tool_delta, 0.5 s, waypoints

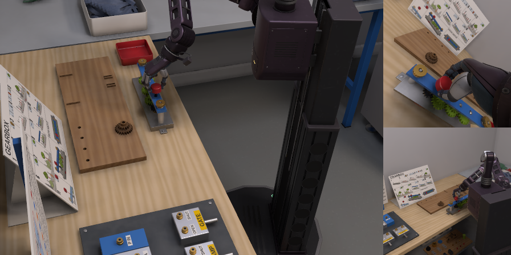R -95 1010 1392, 0 100 0, -95 0 -30, 27, tips 12 19 104, 19 59 106, 5 58 105, -9 35 47, -18 35 43. Base. Camera 1131, 2 65 76, 100 -3 0

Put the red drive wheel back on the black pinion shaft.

R500501513500500500485t505536485i498480493m499483493r500500500l500500500 B500500500
